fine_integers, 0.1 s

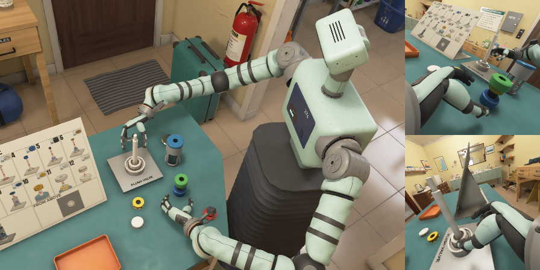R 629 -45 88, -4 87 -50, 100 4 0, 38, tips 13 5 105, 13 74 106, 5 37 63. L 491 150 40, -20 -89 -42, -98 21 1, 63, tips 13 -1 105, 18 -77 105, 3 -77 105. Base. Camera 667 738 1105, -21 -61 -76, -98 16 15
62915,-4539,8795,-15425,-16114,-8916,3773,1295,492,10454,1316,7360,10551,514,3690,6291,49063,15026,4010,13262,-16415,8393,6348,1293,-113,10461,1795,-7700,10522,336,-7742,10547,0,0,0

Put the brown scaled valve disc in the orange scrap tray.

62909,-3941,8373,-15422,-16116,-8917,3746,1299,474,10452,1320,7382,10550,517,3681,6215,49057,15041,4010,13263,-16416,8392,6371,1308,-103,10461,1791,-7638,10521,336,-7700,10542,2,4,4
